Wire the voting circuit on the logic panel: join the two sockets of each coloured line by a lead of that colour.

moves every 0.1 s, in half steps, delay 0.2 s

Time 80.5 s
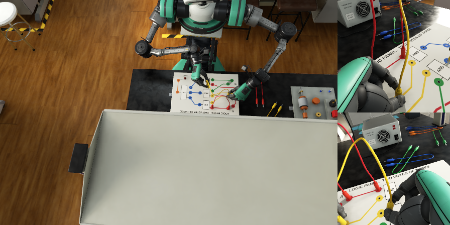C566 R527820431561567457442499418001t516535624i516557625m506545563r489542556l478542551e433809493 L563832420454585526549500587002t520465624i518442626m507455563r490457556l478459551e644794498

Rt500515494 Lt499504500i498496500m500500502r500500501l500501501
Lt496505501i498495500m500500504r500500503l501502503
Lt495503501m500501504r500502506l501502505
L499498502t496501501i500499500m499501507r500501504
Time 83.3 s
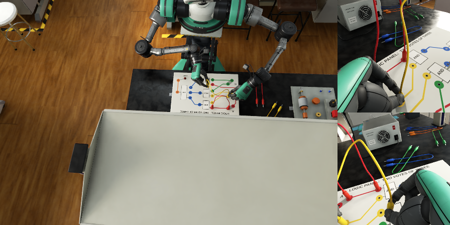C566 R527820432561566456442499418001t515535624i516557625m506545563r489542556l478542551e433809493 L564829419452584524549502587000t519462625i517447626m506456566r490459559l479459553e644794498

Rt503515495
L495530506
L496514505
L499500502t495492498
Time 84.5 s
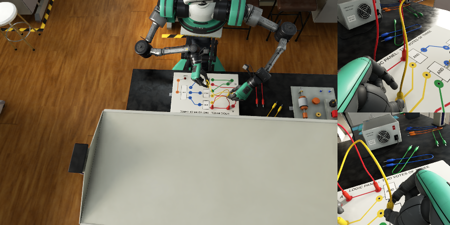C566 R527820431561567456442499418001t516535624i516557625m506545563r489542556l478542551e433809493 L564829419454585526549500587011t515471624i515435625m506455572r490458564l479462558e644794498

R502498491502498504500 L509492495m500501501
R504494482503496510500 L517486491r500501501
R508490468505494517500 L526480483502498501500
R509488456507492523500e526462467 L531476474502496504500
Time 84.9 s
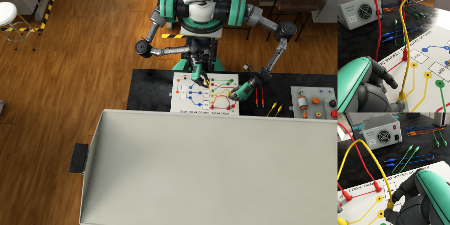C566 R527820430560568458443499418001t516535624i516557625m506545563r489542556l478542551e434809493 L565828419454585526549500587012t515473624i516434625m506456574r490459565l479461559e644793498

R511486447509490527500e534454463 L528480458504492508500
R513486444508490529500e540456465 L521488445506486515500
R515492448507492526500 L516490431508480519500
R516502457507494521500t501515495i503483493 L515492426508476522500e476516469
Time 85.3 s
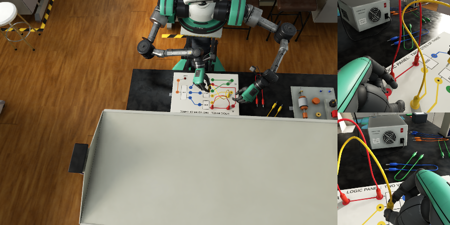C566 R529818421549579465449494414001t516535624i516557625m506545563r489542556l478542551e439802487 L571824412449582526545500589012t515473624i516434625m506456574r490460566l479461560e643794496

R518520468503496512500 L513492431508478519500
R517532478 L511492440506482515500
R516534487 L506494457503486512500
R512524491500500500500 L505496471503490510500
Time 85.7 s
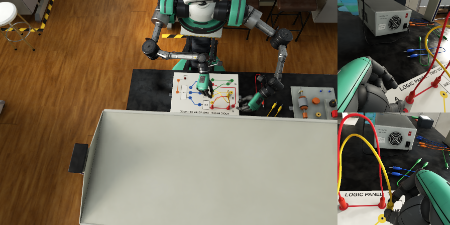C566 R532820413540587470453491412001t516535624i517557625m506545563r489542556l478542551e447797482 L573822397434572521531500595012t515473624i516434625m506456574r490460566l479461560e638797490

R507514498 L504498485502494504500
hold
hold
L499500502
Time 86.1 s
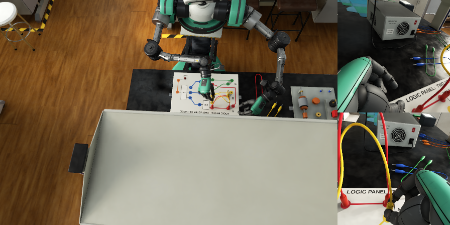C566 R534825411540587470453491412001t516535624i517557625m506545563r489542556l478542551e450799482 L574821391429568519525500597012t515473624i516434625m506456574r490460566l479461560e635799486

R500500500
R500502500501500498500
R500504500504500498500
R498504499507500498500
R500506497507500498500
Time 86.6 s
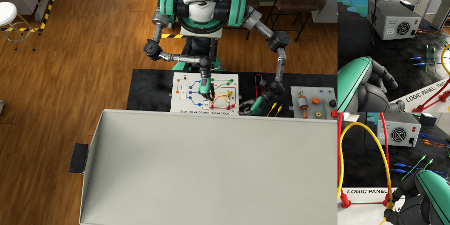C566 R534825411540587470453492412001t516535624i517557625m506545563r489542556l478542551e450799482 L574821391429568518525500597012t515473624i516434625m506456574r490460566l479461560e635799486

R498506496507500498500
R498504499506500499500
R499504502
R500504500
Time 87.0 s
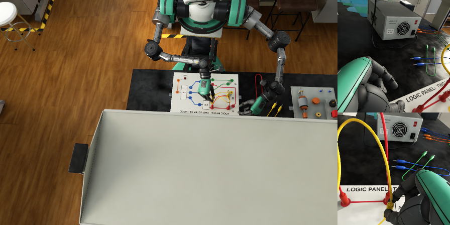C566 R534826410542587475453497412001t516535624i517557625m506545563r489542556l478542551e450800482 L574821391429568518525500597012t515473624i516434625m506456574r490460566l479461560e635799486

R500506500
R500506500
R499506502
R499506502t503515495
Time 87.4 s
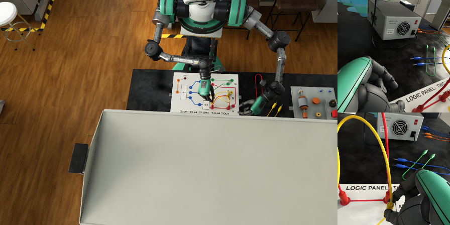C566 R534828410542588475453498412001t516535624i517557625m506545563r489542556l478542551e451800482 L574821391429568518525500597012t515473624i516434625m506456574r490460566l479461560e635799486

R500506500
R500506500
R500506500e497496500
R500508500
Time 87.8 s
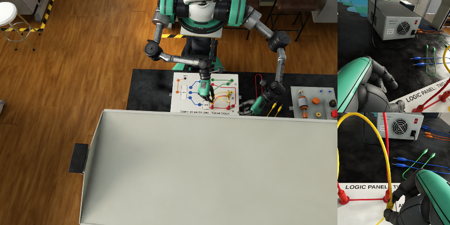C566 R534829410542587475453497412001t517534624i517556625m506545563r489542556l478542551e451801482 L574821391429568518525500597012t515473624i516434625m506456574r490460566l479461560e635799486

hold
hold
hold
Rt502525490i504475487m500500501
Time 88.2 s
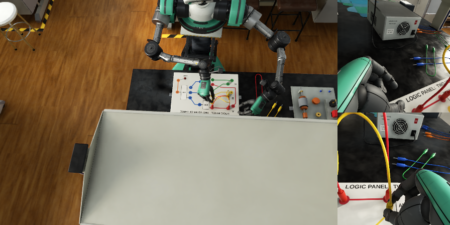C566 R534829410542587475453497412001t517534624i517556625m506545563r489542556l478542551e450800482 L574821391429568518525500597012t515473624i516434625m506456574r490460566l479461560e635799486

Rt503534484i506466481
R499506502t504534483i507466480
R500508503m500500499
R502512501t504534483
R502514501
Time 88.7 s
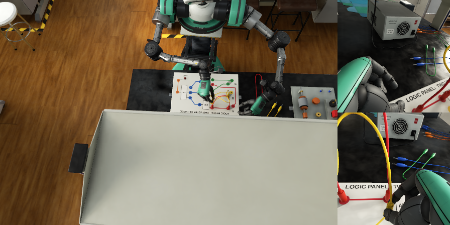C566 R534829410542587475453497412000t517535624i516556625m506545564r489542556l478542551e450800482 L574821391429568518525500597012t515473624i516434625m506456574r490460566l479461560e635799486

R502518501
R499520502
R500516503
R500518503
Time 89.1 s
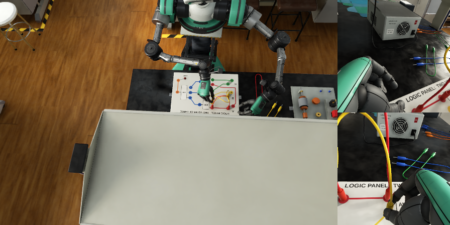C566 R534831410542587475453497412000t517535624i516556625m506545563r489542556l478542551e450801482 L574821391429568518525500597012t515473624i516434625m506456574r490460566l479461560e635799486

R500520503
R500524500
R500526500t501534483
R500528503
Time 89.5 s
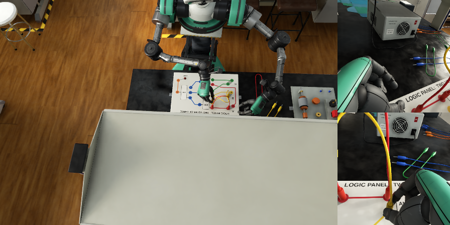C566 R534831411542587474453497412000t518535624i516556625m506545563r489542556l478542551e450802482 L574821392429568518525500597012t515473624i516434625m506456574r490460566l479461560e635799486

R500528503
hold
hold
R503512500t500528488i506472486r500501499
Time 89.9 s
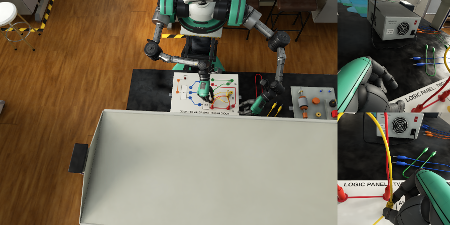C566 R534832411542587474453496412000t519535624i516556625m506545563r489542556l478542551e450802483 L574821392429568518525500597012t515473624i516434625m506456574r490460566l479461560e635799486

R503500500t499519493i503480492
R506498499t500507498i501493498r500500499
R503498500t500499500i497500500r500499500
R503498500i493501499
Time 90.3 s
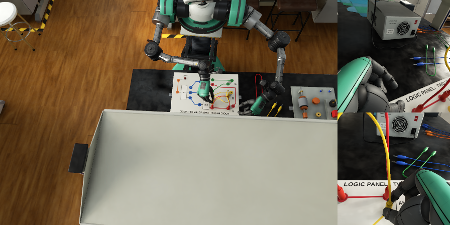C566 R534832411542587475453497412000t519535624i523556626m506545563r490543556l478542551e450802482 L574821391429568518525500597012t515473624i516434625m506456574r490460566l479461560e635799486

R500500500t502498500i498500499
Rt501498500i499501499
Rt500496500i498504499m500500502r500500502l500499501
Rt498496500i498505499r500500504l500500503
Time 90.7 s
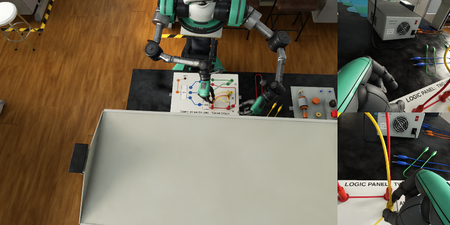C566 R534831410542588475453498412004t519533624i516559626m506545562r490542556l478542551e451802482 L574821391429568518525500597012t515473624i516434625m506456574r490460566l479461560e635799486

Rt497498500i499504500m500500505r500499503l500499504
Rm500497506r500498506l501498506
Rm500499507r500499505
R500498500l501500502
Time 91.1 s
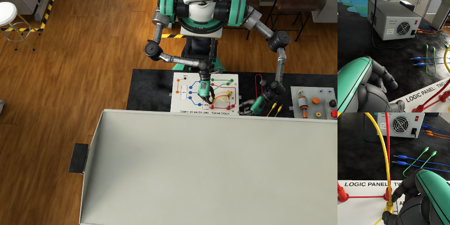C566 R534831411542588475453497412010t517529624i515564625m506544566r490541560l478541554e450802482 L574821391429568518525500597012t515473624i516434625m506456574r490460566l479461560e635799486

R500494500m500501504r500500502l501500502
R502482501t499500500r500500502
R502474501t499501500i500498500m500500502e499484494
R502478501t499504500i500496500r500500501l500499501
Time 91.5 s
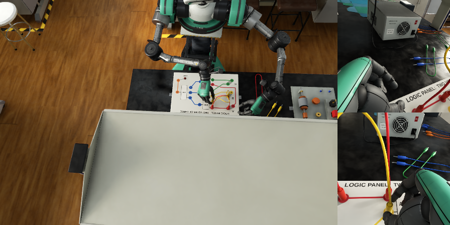C566 R534830410542588475453497412010t516529624i515564625m507543573r490541565l479540559e450802482 L574821391429568518525500597012t515473624i516434625m506456574r490460566l479461560e635799486

R499488502
R499494502i500496500
Rt500503500i500496500
Rt500503500i500496500
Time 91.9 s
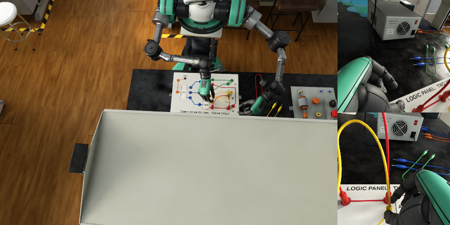C566 R534827411542588475453497412004t515533624i515561625m507543574r490540566l478539560e450799481 L574821391429568518525500597012t515473624i516434625m506456574r490460566l479461560e635799486

Rt500503500i500495500
R500502500t500503500i500495500
R500504500t500503500i501495500
R502508501t500503501i500500499
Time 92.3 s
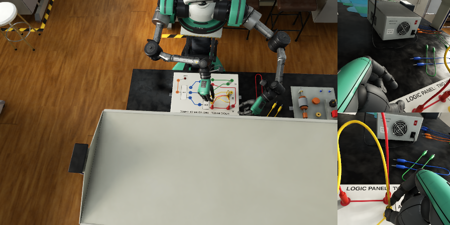C566 R534826411542588475453497412000t515536624i516556626m507543574r490540566l478539560e450799481 L574821391429568518525500597012t515473624i516434625m506456574r490460566l479461560e635799486

R502512501t501502499i501496498l500500499
R500516500t501507498i502491497m500500498r500500498l501501498
R499518502t500505498i501491498m500500497r500500497l501500497
R499522502m500500497r500500497l501500497
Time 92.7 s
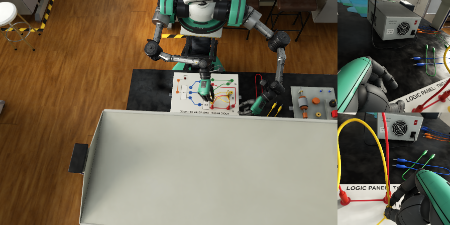C566 R534827411542587475453497412000t516537624i516555625m507543574r490540566l478539560e450800482 L574821391429568518525500597012t515473624i516434625m506456574r490460566l479461560e635799486

R500528500t500507498m500500497r500500497
R502532501i501492498m500500497l500501498
R502536501
R502542501i501492497m500501498r500501498l500501498
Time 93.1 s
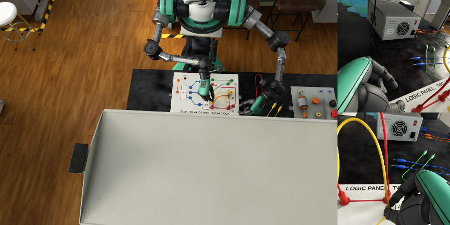C566 R534827411542587474453496412000t517536625i516553626m507543570r490540562l479539556e450800482 L574821392429568518525500597012t515473624i516434625m506456574r490460566l479461560e635799486

R503542500
R504538498
Rt500510497i502489496m500500499r500501499
Rt501511497i502488496m500500498r500501498l500501499
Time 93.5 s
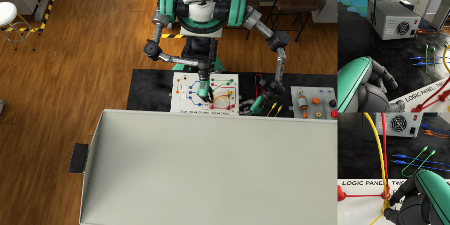C566 R533832411542587475453497412000t515536624i516555626m507544568r490541560l478540554e450802483 L574821391429568518525500597012t515473624i516434625m506456574r490460566l479461560e635799486

Rt501512496i502487495m500500497l500501498
Rt501509497i502490496m500500498
R507504501t501503499i501496499m500500501r500500501l500499500
R508498499t500499500i500501500l500499501
R508496499t500498500i500501500m500500502
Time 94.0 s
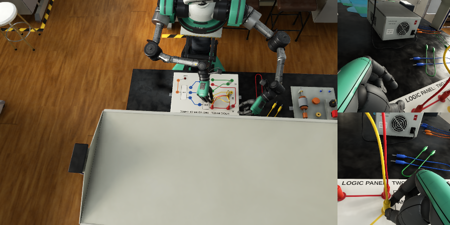C566 R533832411541587475453497412000t515536624i516555626m507544565r490542558l478541552e450803483 L574821391429568518525500597012t515473624i516434625m506456574r490460566l479461560e635799486

R508492499t501498500i500501499
R507478501t501497500i500501499
R507468501t502503500i501495499m500499507r500498507l501499506e505480494
R506472499t501508499i501490498m500499506r500498505l501499505
